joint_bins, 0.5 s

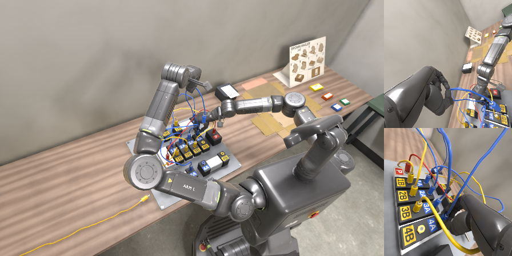R joints 95 11 -105 81 82 -35 24, 522 119 904, -1 12 -99, 59 80 9, 0, tips 14 37 124, 28 58 128, 6 44 122, -11 43 56, -22 42 51. L joints -36 122 74 96 124 -60 -5, 470 209 1270, 21 -20 -96, -68 68 -29, 0, tips 17 -38 107, 19 -52 108, 7 -45 63, -10 -43 56, -22 -42 51. Torso joints 275. Base. Camera -171 534 1863, 57 -31 -76, -37 -93 10

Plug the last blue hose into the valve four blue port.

122 128 126 126 123 132 129 0 128 128 128 127 127 128 128 128 128 128 128 128 128 128 128 128 128 128 127 128 128 127 1 128 128 128 128 128 128 128 128 128 128 128 128 128 128 128 128 128 128 128
